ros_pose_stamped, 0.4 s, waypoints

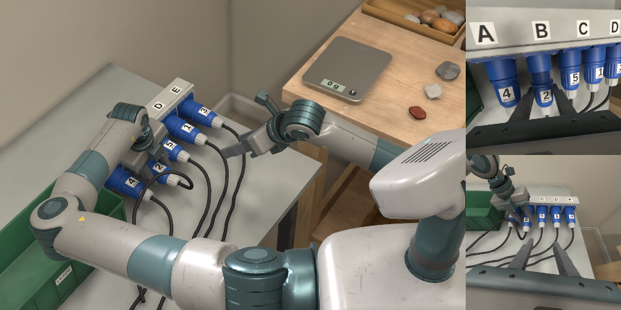R 633 263 889, 42 55 -73, 75 -66 -7, 53. L 674 456 750, 22 -17 -96, 79 -55 28, 48. Camera -478 281 2072, 68 -1 -74, -2 -100 -1
right_pose: {position: {x: 0.6335, y: 0.2634, z: 0.8887}, orientation: {x: -0.853, y: -0.369, z: -0.322, w: 0.180}}
right_gripper: {position: 0.0530}
left_pose: {position: {x: 0.6740, y: 0.4558, z: 0.7503}, orientation: {x: 0.879, y: 0.456, z: 0.061, w: 0.127}}
left_gripper: {position: 0.0476}

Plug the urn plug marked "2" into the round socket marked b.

right_pose: {position: {x: 0.6332, y: 0.2635, z: 0.8890}, orientation: {x: -0.851, y: -0.372, z: -0.321, w: 0.183}}
left_pose: {position: {x: 0.6808, y: 0.4648, z: 0.7515}, orientation: {x: 0.881, y: 0.451, z: 0.065, w: 0.130}}
left_gripper: {position: 0.0377}
